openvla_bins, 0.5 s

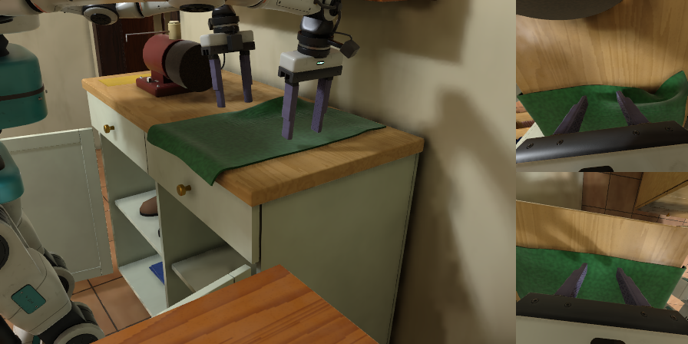R 95 -92 999, -8 86 51, -82 23 -52, 70. L -59 -183 1194, 11 96 26, 82 -23 52, 70. Camera 1226, 1 -91 -41

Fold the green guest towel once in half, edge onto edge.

129 141 133 128 128 128 139 129 142 131 128 140 133 139
